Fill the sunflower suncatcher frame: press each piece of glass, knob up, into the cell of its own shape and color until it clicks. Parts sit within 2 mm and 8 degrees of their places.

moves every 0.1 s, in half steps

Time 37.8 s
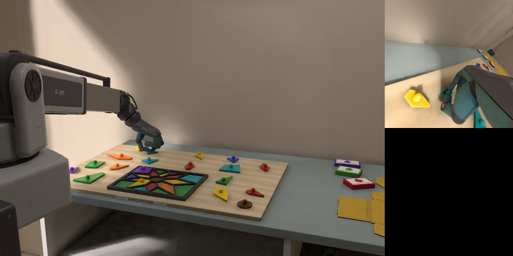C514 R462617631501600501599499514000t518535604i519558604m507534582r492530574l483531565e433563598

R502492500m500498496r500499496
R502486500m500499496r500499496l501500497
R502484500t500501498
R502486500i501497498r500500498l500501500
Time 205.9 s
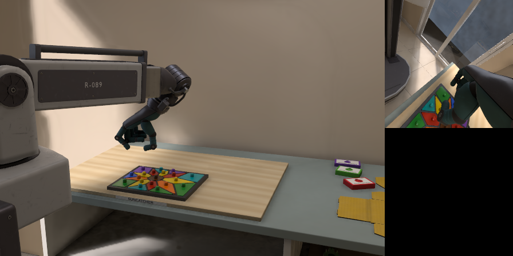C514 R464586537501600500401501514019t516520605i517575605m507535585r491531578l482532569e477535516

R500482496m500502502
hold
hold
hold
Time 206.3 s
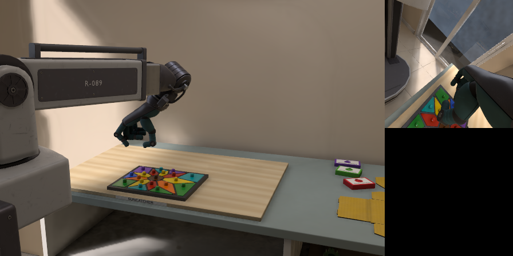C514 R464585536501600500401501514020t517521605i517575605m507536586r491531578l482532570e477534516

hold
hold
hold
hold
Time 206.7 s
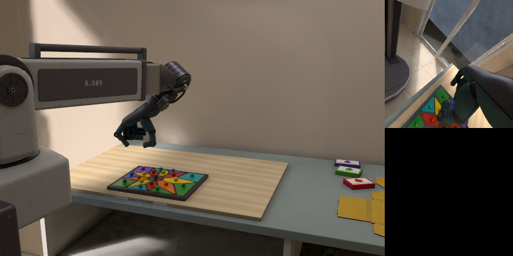C514 R464585536501600500401501514020t517521605i517575605m507536586r491531578l482532570e477534516

hold
hold
hold
hold
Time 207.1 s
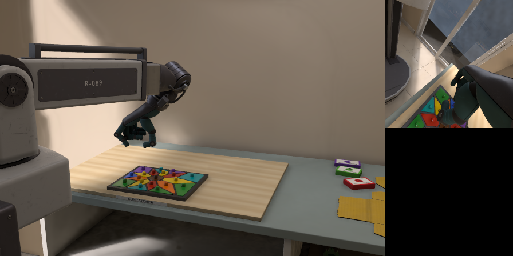C514 R464585536501600500401501514020t517521605i517575605m507536586r491531578l482532570e477534516

done
